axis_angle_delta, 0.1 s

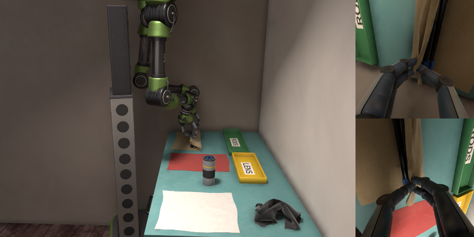R 293 -2 868, 36 -10 -93, 90 -24 37, 0, tips 0 -8 146, 12 3 147, -12 3 146. L 362 187 865, 36 -10 -93, -90 24 -37, 0, tips 0 9 145, 12 -3 146, -12 -3 147. Base. Camera -136 -1674 1491, 19 94 -28, 98 -20 -1

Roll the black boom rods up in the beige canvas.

right position: -0.6 0.2 0.0; rotation: -0.18 -0.92 0.35 1.4; thumb: 0.0 2.4 -1.4; index: 0.0 -2.0 -1.0; middle: 0.0 -1.5 -0.8
left position: -0.7 0.2 0.1; rotation: -0.22 -0.98 0.00 1.3; thumb: 0.0 -2.4 -1.3; index: 0.0 1.6 -0.8; middle: 0.0 1.8 -1.0
base: 0.0 0.0 0.0
